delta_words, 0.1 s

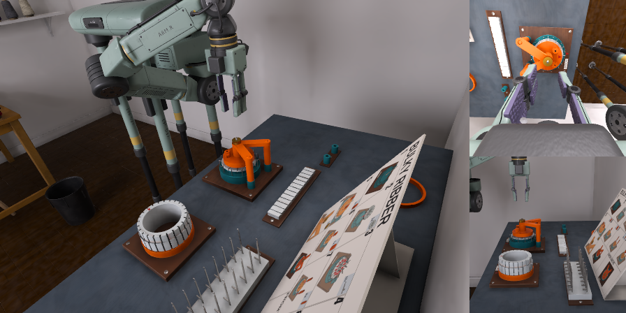R -40 287 669, 0 100 0, -81 0 58, 36. Base. Camera 516, -6 55 83, 99 11 0

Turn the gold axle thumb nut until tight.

done
